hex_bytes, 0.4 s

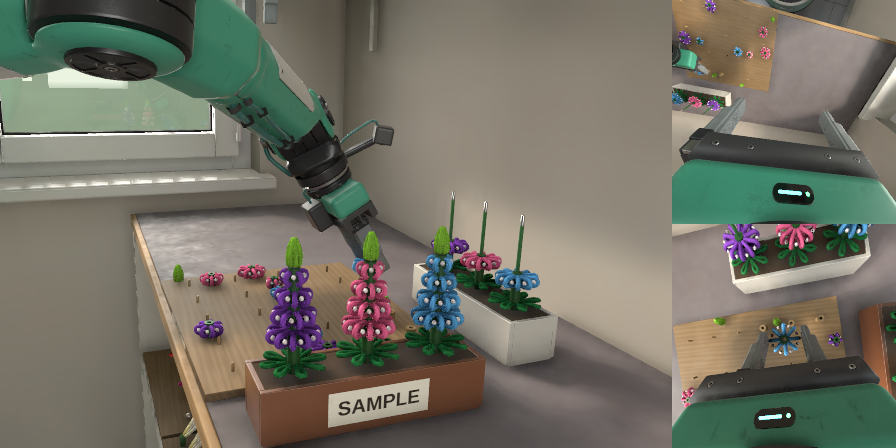R 52 253 814, 47 86 18, 37 -1 -93, 48. L -128 -73 1095, 0 100 0, -39 0 92, 110. Base. Camera 358, 1 25 97, 100 -2 0

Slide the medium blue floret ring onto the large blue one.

BB6AD172D800800800A818007FB800800800800000800800800
